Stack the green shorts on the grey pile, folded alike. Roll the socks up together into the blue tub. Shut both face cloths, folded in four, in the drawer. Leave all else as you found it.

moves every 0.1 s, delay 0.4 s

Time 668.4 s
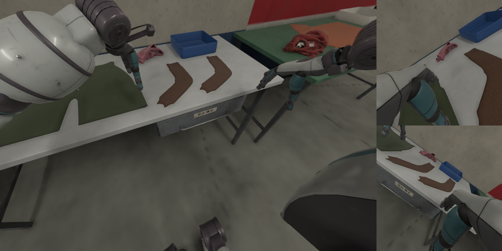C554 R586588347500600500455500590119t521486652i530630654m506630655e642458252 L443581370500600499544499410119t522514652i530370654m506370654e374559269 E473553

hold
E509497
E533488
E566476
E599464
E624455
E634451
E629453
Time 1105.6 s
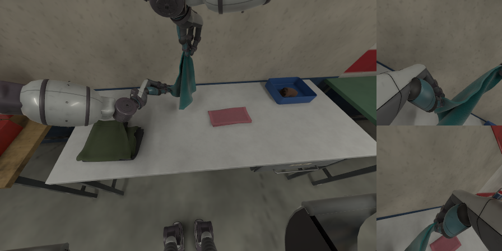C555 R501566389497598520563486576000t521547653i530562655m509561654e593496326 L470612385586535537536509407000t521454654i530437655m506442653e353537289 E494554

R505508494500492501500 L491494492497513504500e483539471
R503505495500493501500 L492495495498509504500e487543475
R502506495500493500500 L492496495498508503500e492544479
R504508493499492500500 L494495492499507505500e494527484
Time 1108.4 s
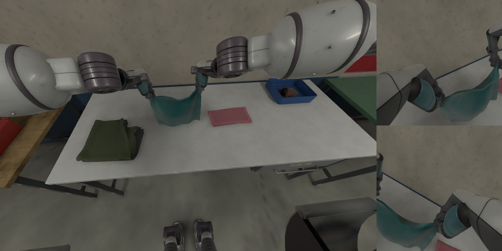C555 R512597367487598512486486598000t520547653i530562655m509562654e633519309 L457600358518597515509513401000t521453654i530438655m506442653e344538275 E494554

hold
hold
hold
hold
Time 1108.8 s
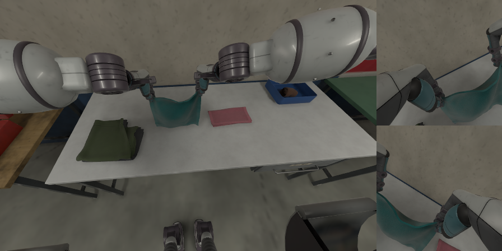C555 R513600365486598512482486597000t520547653i530562655m509562654e634520308 L457600356509598515512514402000t521453654i530438655m506442653e347535280 E494554

hold
hold
hold
hold
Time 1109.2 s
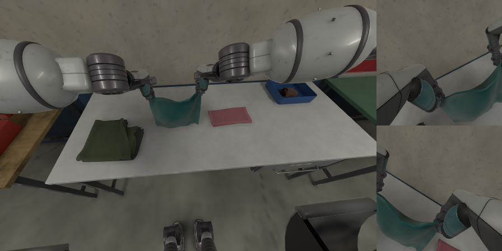C555 R513600365486598512482486597000t520547653i530562655m509562654e634520308 L457600356509598515511514402000t521453654i530438655m506442653e347535280 E494554

hold
hold
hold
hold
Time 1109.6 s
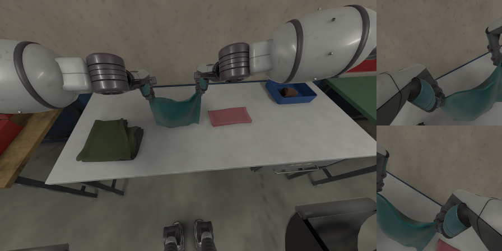C555 R513600365486598512482486597000t520547653i530562655m509562654e634520308 L457600356509598515511514402000t521453654i530438655m506442653e347535280 E494554

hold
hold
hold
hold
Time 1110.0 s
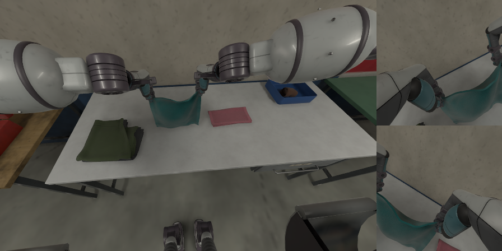C555 R513600365486598512482486597000t520547653i530562655m509562654e634520308 L457600356509598515511514402000t521453654i530438655m506442653e347535280 E494554

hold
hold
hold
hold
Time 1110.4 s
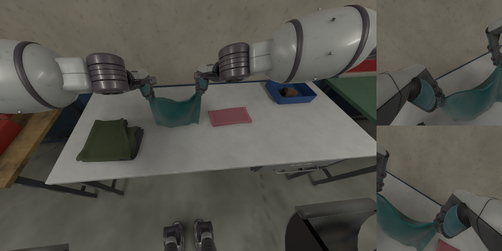C555 R513600365486598512482486597000t520547653i530562655m509562654e634520308 L457600356509598515511514402000t521453654i530438655m506442653e347535280 E494554

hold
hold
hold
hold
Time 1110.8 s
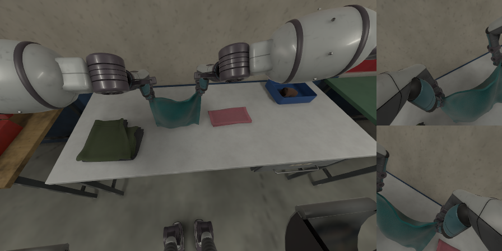C555 R513600365486598512482486597000t520547653i530562655m509562654e634520308 L457600356509598515511514402000t521453654i530438655m506442653e347535280 E494554

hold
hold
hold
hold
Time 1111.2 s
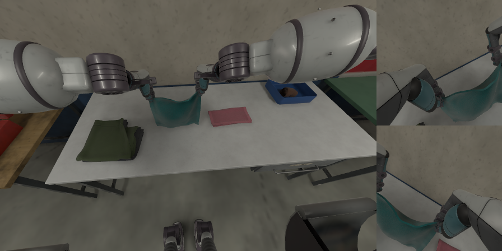C555 R513600365486598512482486597000t520547653i530562655m509562654e634520308 L457600356509598515511514402000t521453654i530438655m506442653e347535280 E494554

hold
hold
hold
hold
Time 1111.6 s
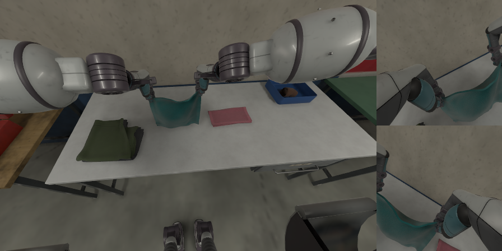C555 R513600365486598512482486597000t520547653i530562655m509562654e634520308 L457600356509598515511514402000t521453654i530438655m506442653e347535280 E494554

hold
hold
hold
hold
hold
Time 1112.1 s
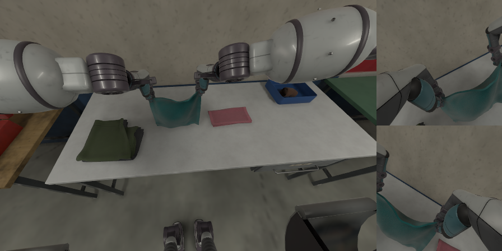C555 R513600365486598512482486597000t520547653i530562655m509562654e634520308 L457600356509598515511514402000t521453654i530438655m506442653e347535280 E494554

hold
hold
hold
R503504501500501498500 L498504501500498502500
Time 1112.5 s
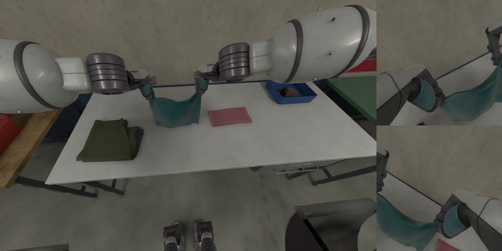C555 R513600365486598512482486597000t520547653i530562655m509562654e634520308 L457600356509598515511514402000t521453654i530438655m506442653e347535280 E494554

R505508502501502496500 L497508502499497504500
R504510503500502496500 L497511504499497504500
R503510505499502496500 L497511506499497503500
R501510508 L497511509498499501500
R499510512499501499500e492500507 L497510512498500500500
R498511515498500500500e492500507 L496511514498500500500e503501504
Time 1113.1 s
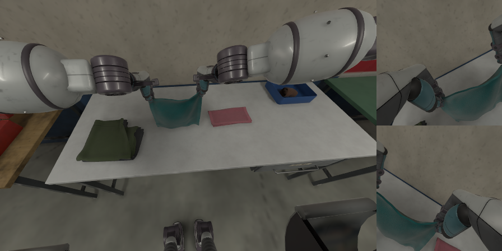C555 R514602366490599513484486598000t520547653i530562655m509562654e633520309 L456602357505599515513514402000t521453654i530438655m506442653e348536281 E494554

R498512517498500500500 L497512516498500500500e503501505
R498513519498500499500 L497512519e504503506
R497514520 L497514519498500499500e506505507
R497514521498500500500 L496514521498500499500e506505507
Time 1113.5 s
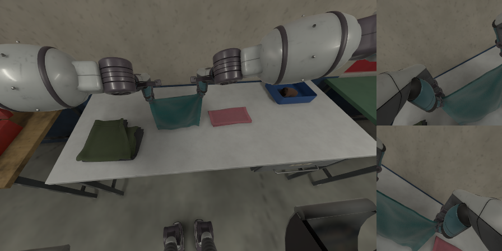C555 R514606370493599511485488598000t520547653i530562655m509562654e630521312 L455607361503599512515512402000t521453654i530438655m506442653e350537284 E494554

R497514522498500500500 L496514522498500500500e506505508
R496516523498500500500 L496515523498500500500e507506509
R497517524498500500500 L496517524498500499500e507506509
R497517525498500500500 L496518525498500499500
